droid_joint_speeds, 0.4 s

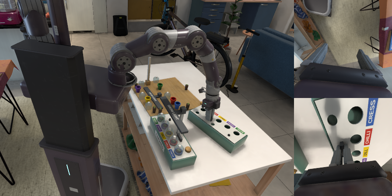R joints 67 63 12 77 -21 26 84, 220 -641 83, -11 -13 -99, 74 -67 0, 11. L joints 45 27 4 107 0 41 -45, 337 463 295, 0 0 -100, 0 100 0, 94. Torso joints 834. Base. Camera -691 -436 803, 80 14 -58, 21 -97 6

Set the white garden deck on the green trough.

[0.01, -0.01, 0.01, 0.02, -0.01, -0.02, 0.00, 1.00, 0.00, 0.00, 0.00, 0.00, 0.00, 0.00, 0.00, 0.00, 0.000, 0.000, 0.000, 0.000]
